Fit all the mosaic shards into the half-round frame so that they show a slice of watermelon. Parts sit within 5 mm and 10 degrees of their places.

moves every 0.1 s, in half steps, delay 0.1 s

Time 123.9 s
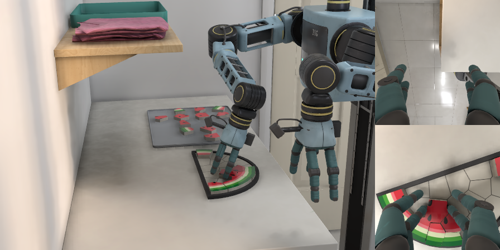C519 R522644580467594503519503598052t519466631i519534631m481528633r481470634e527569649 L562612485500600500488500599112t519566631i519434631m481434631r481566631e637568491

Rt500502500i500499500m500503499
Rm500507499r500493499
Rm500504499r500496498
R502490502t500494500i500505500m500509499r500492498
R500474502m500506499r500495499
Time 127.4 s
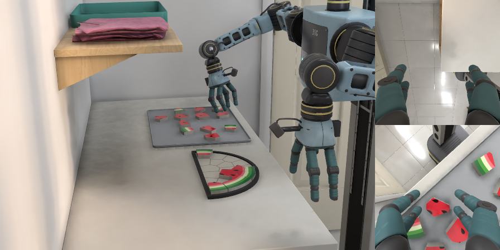C519 R534640714528594480443500418063t519460631i519540631m481541631r481460631e588560738 L562612486500600500488500599112t519566631i519434631m481434631r481566631e637568491

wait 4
R502500498
hold
hold
hold
R502512500
R502522498
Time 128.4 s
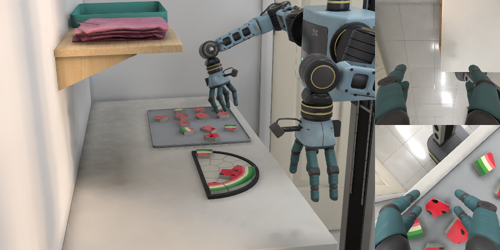C519 R534640714528594481443500418063t519460631i519540631m481541631r481460631e588560738 L562612486500600500488500599112t519566631i519434631m481434631r481566631e637568491

R502528498
R502526500
R500520500
hold
hold
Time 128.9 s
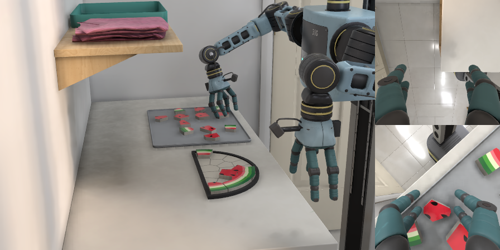C519 R534645714528594481443500418063t519460631i519540631m481541631r481460631e586560738 L562612486500600500488500599112t519566631i519434631m481434631r481566631e637568491

R502502500
hold
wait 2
Rm500492500r500507500
Rm500485500r500516500
Rm500485500r500516500
